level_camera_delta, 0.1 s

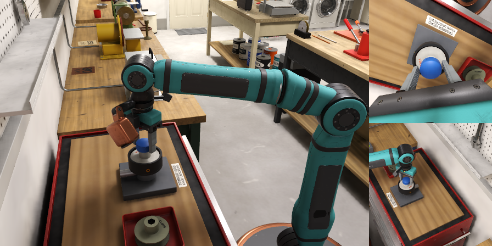R -116 538 784, 0 100 0, 77 0 -64, 58. Camera 687, 0 51 86, 100 -1 0

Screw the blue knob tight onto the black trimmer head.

R500500499500429500500
